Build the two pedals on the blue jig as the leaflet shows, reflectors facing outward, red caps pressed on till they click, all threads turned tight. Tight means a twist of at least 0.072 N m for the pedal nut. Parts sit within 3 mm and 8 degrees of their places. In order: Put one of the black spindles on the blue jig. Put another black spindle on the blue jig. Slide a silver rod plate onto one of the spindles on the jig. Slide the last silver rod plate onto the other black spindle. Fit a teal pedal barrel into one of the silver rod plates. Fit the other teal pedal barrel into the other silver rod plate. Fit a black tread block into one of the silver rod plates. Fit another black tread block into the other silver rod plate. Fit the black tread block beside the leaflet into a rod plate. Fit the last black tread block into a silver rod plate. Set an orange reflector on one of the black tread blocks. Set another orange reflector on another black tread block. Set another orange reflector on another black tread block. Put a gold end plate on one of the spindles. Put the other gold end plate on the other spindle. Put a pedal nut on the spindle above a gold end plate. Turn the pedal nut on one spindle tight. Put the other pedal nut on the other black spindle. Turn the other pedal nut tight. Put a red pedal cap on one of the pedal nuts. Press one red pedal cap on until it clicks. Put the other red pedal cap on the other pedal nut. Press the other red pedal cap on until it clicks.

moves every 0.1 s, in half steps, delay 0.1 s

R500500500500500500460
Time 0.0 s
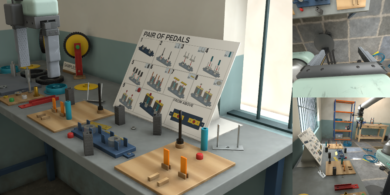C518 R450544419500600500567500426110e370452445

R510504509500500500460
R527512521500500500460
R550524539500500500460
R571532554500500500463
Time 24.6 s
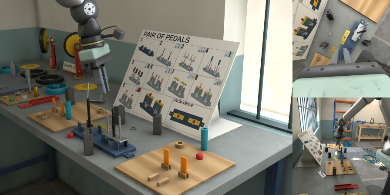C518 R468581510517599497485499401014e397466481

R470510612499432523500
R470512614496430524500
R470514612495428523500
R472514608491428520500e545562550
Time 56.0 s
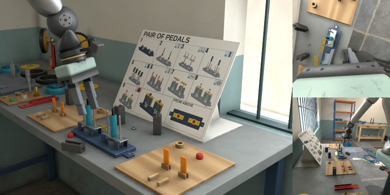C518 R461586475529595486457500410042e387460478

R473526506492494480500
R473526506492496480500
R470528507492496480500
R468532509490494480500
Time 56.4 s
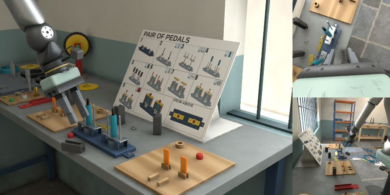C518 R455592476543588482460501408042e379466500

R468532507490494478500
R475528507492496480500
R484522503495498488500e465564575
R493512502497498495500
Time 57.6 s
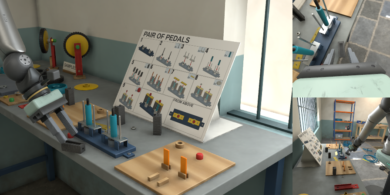C518 R448607477558579477463500407042e372493531

R500524500
R500512500
hold
hold
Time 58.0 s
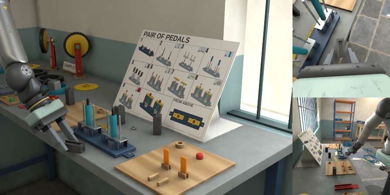C518 R448611478558579478464500407042e373497533

R500500500499500502460
R500500500499502502460
R500500500500500500465
hold
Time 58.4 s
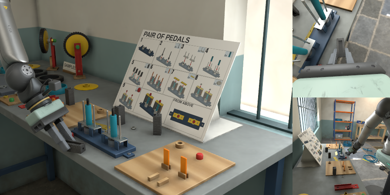C518 R448611478557579477463500407023e373496533

R500500500500500500500
hold
R500496500
R500480500501502504500
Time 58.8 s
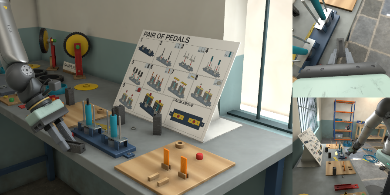C518 R448611478557579477463500407024e373496533

R500464500503504509500
R503460499508506515500e524408417
R507462498510506520500e539402391
R509464499510506522500
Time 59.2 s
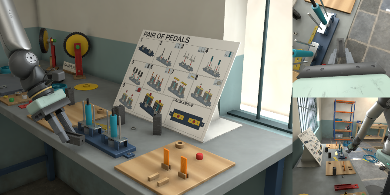C518 R449603478547586479460500408024e378477516

R509464497510506522500
R511466497510506520500
R513468498510508520500e534456368
R513472500510506520500e527474391
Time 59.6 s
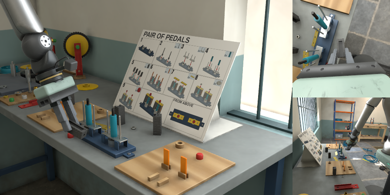C518 R451595477532593484455500411024e387462485

R513476498510506520500e523484415
R513476498513506519500e518492438
R513474498514508521500e516496450
R522464497519512533500e527506448
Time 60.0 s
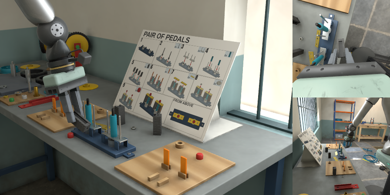C518 R454590477516598491450500413024e391460470

R533454496528516545500
R539448498535516549500
R542448499537516550500
R549452497537518548500
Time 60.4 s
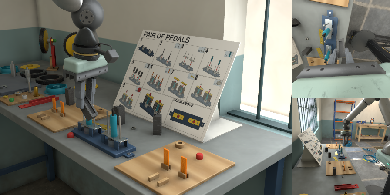C518 R462578476480597515440500420024e403465458

R556456495540518546500
R561464492538518544500
R564476491537516541500
R555502492531514533500
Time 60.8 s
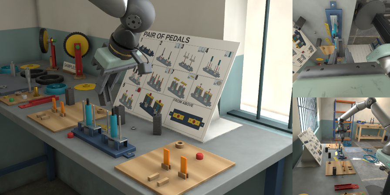C518 R476569475455577545430501428024e422482448

R540526494524512524500
R521534498517508518500
R508530501511504512500
R502518501504502506500
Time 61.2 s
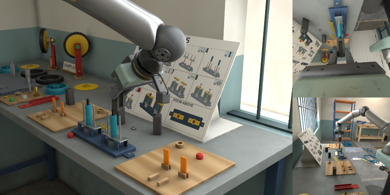C518 R482575475448562558426500433024e432497443

hold
hold
hold
R500502500497500497500
R503504499490500491500
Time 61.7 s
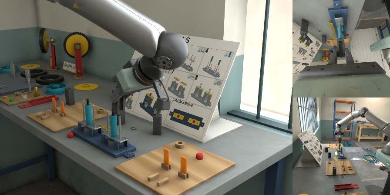C518 R482575475448562559426500433024e432497443

R503506499488500490500
R502506501
R500508500498500499500
R500510500
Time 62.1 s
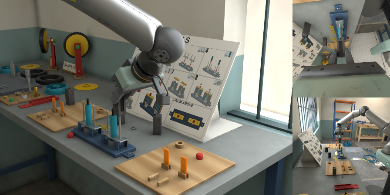C518 R482577474451568555426500433024e431495444

R500510500
R500508500
R500506500
hold
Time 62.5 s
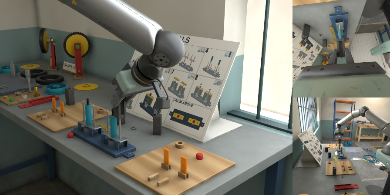C518 R482579474451568555426500433024e431496444

hold
hold
R500516500
R500536500
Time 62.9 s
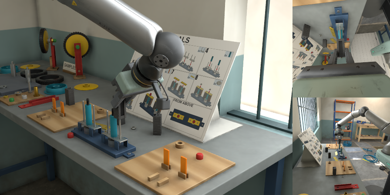C518 R482580474451568555426500433024e432497444

R500548500
R501552498
R501544498
R500534500
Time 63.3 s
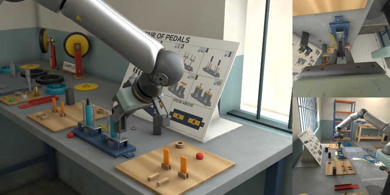C518 R482591474451567555426500433024e435502444

R500522500
R500514500
R500506500
hold
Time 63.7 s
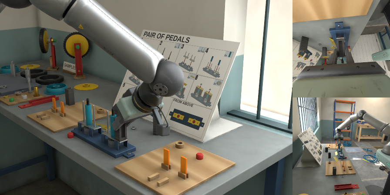C518 R482594474451568555426500433024e436504444

hold
R500500500500500500510
hold
hold
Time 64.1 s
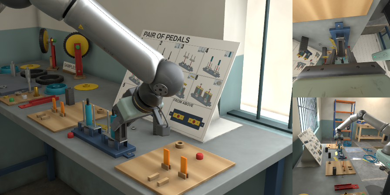C518 R482594474451567555426500433034e436504444

hold
R500490500
R500470500
R499448502499500497500
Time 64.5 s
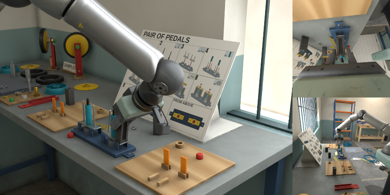C518 R482591474451568555426500433034e435503444

R500432506495500496500
R500436521490502493500
R496454545483502486500
R494478570477500480500
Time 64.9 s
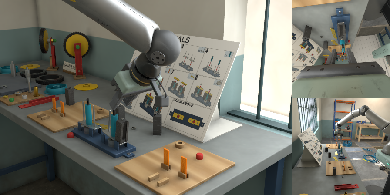C518 R482578480456575550425500434034e428490449

R493502592469500473500
R492520603464502469500
R492532603460502466500
R494540597460502466500
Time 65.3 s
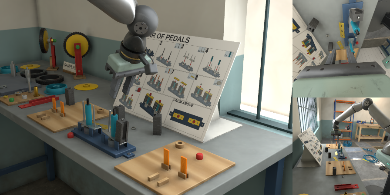C518 R480582501476593528424500435034e419480468

R495544595464502469500
R494540584471502474500
R495538568477500480500
R496532551483500486500
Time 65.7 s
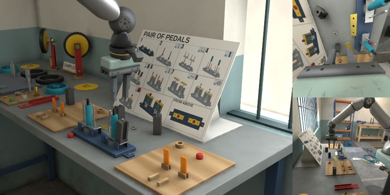C518 R478591520496600505424500435034e412481489

R498524533490500493500
R499514516495500496500
Re502502501
hold
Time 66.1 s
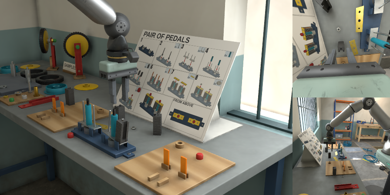C518 R478595524500600500424499435034e411483494

hold
R499500502
R500508500500500500508
R500520500500502500500
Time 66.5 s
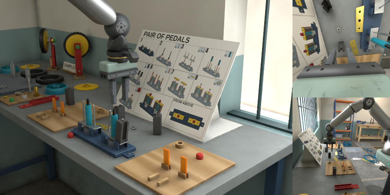C518 R478595524500600500424500435040e412484494

R500532500
R500540500
R500536500
R500526500
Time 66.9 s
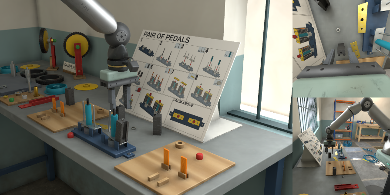C518 R478603524499600500423499436042e414487495

R500516500
hold
hold
hold
R500500500500500500460
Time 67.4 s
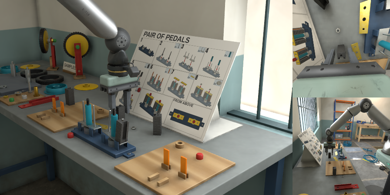C518 R478605524500600500423500436042e415488496

R500500500500500500460
R500500500500500500460
hold
R500490500
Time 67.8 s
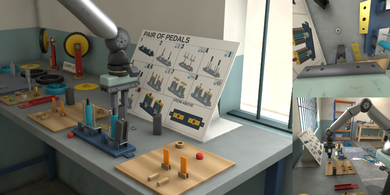C518 R478605524500600500423500436024e415488496

R498472499
R490450493
R476430482500498500500
R459422470
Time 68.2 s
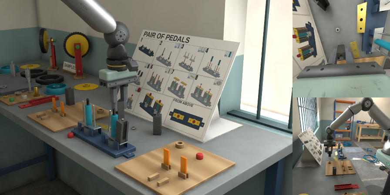C518 R477597523500600500423500436024e410481493

R445422461500498500500
R436430456500496500500
R433440453
R438458457497498501500
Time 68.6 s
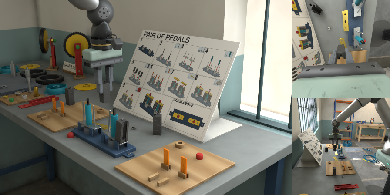C518 R464580514501600501425501434024e395466484

R445474461497498501500
R460492473499498502500
R476508484
R490514493
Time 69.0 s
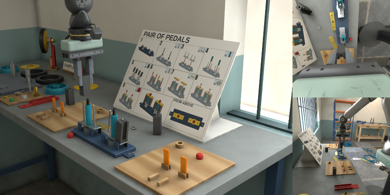C518 R454576507500600500426500433024e389461479

hold
hold
hold
R500502500
R502506501
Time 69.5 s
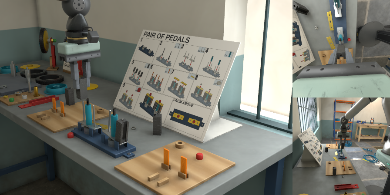C518 R453577506500600500426500433024e389461479

R502508501
R502508501
R500510500
R500510500
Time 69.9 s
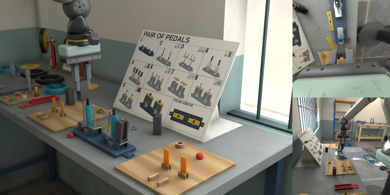C518 R453579506500600500426500433024e390462480

R500506500
hold
hold
R500518500
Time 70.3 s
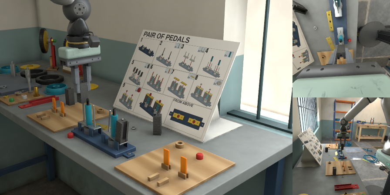C518 R453580506500600500426500433024e390462480

R500536500
R500548500
R500552500
R500546500
